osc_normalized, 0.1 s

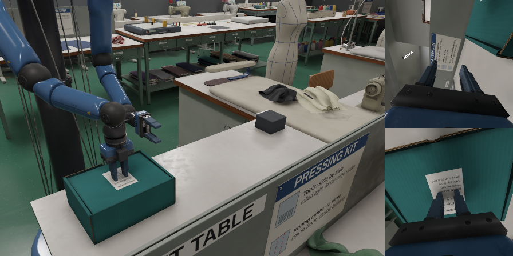R 543 30 125, 1 0 -100, -4 100 0, 27. L 452 229 181, 100 8 -3, -3 0 -100, 55. Base. Camera 1323 -265 724, -70 54 -46, 60 80 3

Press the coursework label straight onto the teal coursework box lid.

[0.000, 0.000, 0.000, 0.000, 0.000, 0.000, 0.41, 0.000, 0.090, 0.015, -0.001, -0.008, 0.005, -0.28, 0.000, 0.000, 0.000]
